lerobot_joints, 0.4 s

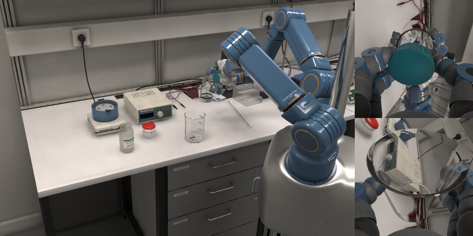R joints 45 37 -8 108 -79 -67 50, 503 -424 220, 92 34 -19, 34 -45 83, 62, tips 0 -42 115, 15 42 117, -15 42 117. L joints -29 61 30 94 -125 27 -85, 450 -346 280, 50 -66 -56, 34 -45 83, 45, tips 0 33 116, 15 -34 117, -15 -34 117. Torso joints 331. Camera 85 1191 882, 30 -83 -46, -94 -35 1
{"right_j1.pos": 45.2, "right_j2.pos": 37.4, "right_j3.pos": -7.8, "right_j4.pos": 107.7, "right_j5.pos": -78.8, "right_j6.pos": -66.8, "right_j7.pos": 50.1, "right_grip.pos": 54, "right_thumb_x.pos": 0.0, "right_thumb_y.pos": -42.2, "right_thumb_z.pos": 115.5, "right_index_x.pos": 15.1, "right_index_y.pos": 42.0, "right_index_z.pos": 117.1, "right_middle_x.pos": -15.4, "right_middle_y.pos": 42.1, "right_middle_z.pos": 117.4, "left_j1.pos": -28.7, "left_j2.pos": 61.3, "left_j3.pos": 30.2, "left_j4.pos": 93.8, "left_j5.pos": -125.4, "left_j6.pos": 27.1, "left_j7.pos": -85.1, "left_grip.pos": 39, "left_thumb_x.pos": 0.0, "left_thumb_y.pos": 33.2, "left_thumb_z.pos": 115.6, "left_index_x.pos": 15.5, "left_index_y.pos": -34.2, "left_index_z.pos": 117.0, "left_middle_x.pos": -15.4, "left_middle_y.pos": -34.2, "left_middle_z.pos": 117.1, "t1.pos": 331.3}

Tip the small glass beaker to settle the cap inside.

{"right_j1.pos": 45.2, "right_j2.pos": 37.3, "right_j3.pos": -7.8, "right_j4.pos": 107.8, "right_j5.pos": -78.8, "right_j6.pos": -66.8, "right_j7.pos": 50.1, "right_grip.pos": 41, "right_thumb_x.pos": 0.0, "right_thumb_y.pos": -22.6, "right_thumb_z.pos": 110.6, "right_index_x.pos": 15.3, "right_index_y.pos": 26.1, "right_index_z.pos": 114.2, "right_middle_x.pos": -15.2, "right_middle_y.pos": 25.3, "right_middle_z.pos": 114.3, "left_j1.pos": -30.8, "left_j2.pos": 64.8, "left_j3.pos": 28.4, "left_j4.pos": 87.9, "left_j5.pos": -123.3, "left_j6.pos": 25.4, "left_j7.pos": -87.6, "left_grip.pos": 26, "left_thumb_x.pos": 0.0, "left_thumb_y.pos": 16.1, "left_thumb_z.pos": 108.6, "left_index_x.pos": -0.4, "left_index_y.pos": -18.3, "left_index_z.pos": 109.2, "left_middle_x.pos": 0.3, "left_middle_y.pos": -20.0, "left_middle_z.pos": 110.9, "t1.pos": 331.3}
